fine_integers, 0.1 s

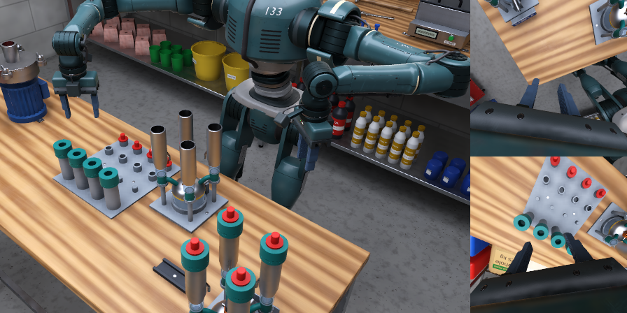R 503 -308 251, 0 0 -100, -66 75 0, 67. L 357 322 306, 0 0 -100, -62 -79 0, 38. Base. Camera 1140 658 949, -65 -45 -61, -59 81 4
50262,-30797,25133,-11029,29411,74,6693,35667,32243,30630,-29683,10256,-7,3794,0,0,0

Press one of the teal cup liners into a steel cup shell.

51974,-34584,22433,-11156,29337,36,6693,35665,32240,30631,-29682,10255,-1,3794,-1,0,0
